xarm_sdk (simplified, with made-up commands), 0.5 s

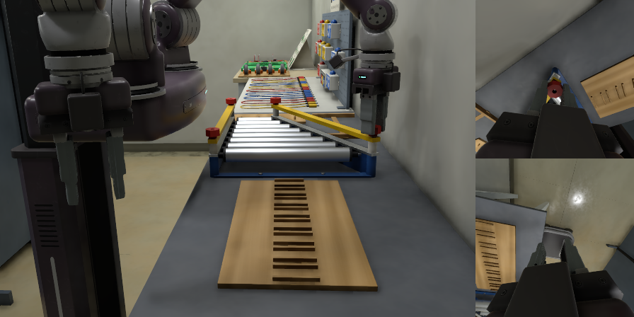R 102 -445 147, 0 0 -100, -92 -40 0, 40. L 505 37 109, 0 0 -100, -67 -74 0, 29. Base. Camera 315 -929 325, -9 95 -28, 100 9 -3
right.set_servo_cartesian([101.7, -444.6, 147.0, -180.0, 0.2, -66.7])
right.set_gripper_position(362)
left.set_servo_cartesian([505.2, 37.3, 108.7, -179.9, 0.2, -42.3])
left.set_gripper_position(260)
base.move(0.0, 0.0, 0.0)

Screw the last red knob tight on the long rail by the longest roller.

right.set_servo_cartesian([101.9, -444.7, 146.9, -180.0, 0.1, -66.7])
left.set_servo_cartesian([506.1, 36.7, 107.8, -180.0, 0.2, -104.4])
left.set_gripper_position(0)
base.move(0.0, -0.1, 0.0)
